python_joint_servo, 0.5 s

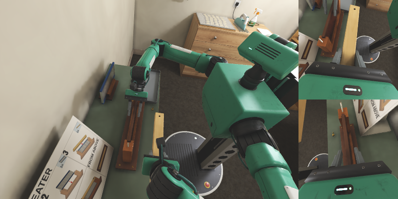R joints 87 33 -82 107 -83 55 -12, 553 36 157, 7 67 -74, 99 -10 0, 39. L joints -45 106 54 117 -39 69 -64, 457 272 227, -7 -68 -73, -99 10 0, 40. Torso joints 527. Base. Camera 562 495 786, -11 -66 -74, -99 2 12
right.servo_j([1.514, 0.577, -1.429, 1.875, -1.443, 0.968, -0.213])
right.gripper.move(0.039)
left.servo_j([-0.784, 1.852, 0.935, 2.036, -0.683, 1.207, -1.109])
left.gripper.move(0.040)
torso.move(0.527)
base.move(0.000, 0.000, 0.000)

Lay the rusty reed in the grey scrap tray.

right.servo_j([1.509, 0.580, -1.425, 1.875, -1.439, 0.964, -0.219])
right.gripper.move(0.000)
left.servo_j([-0.784, 1.852, 0.936, 2.036, -0.682, 1.208, -1.109])
left.gripper.move(0.030)
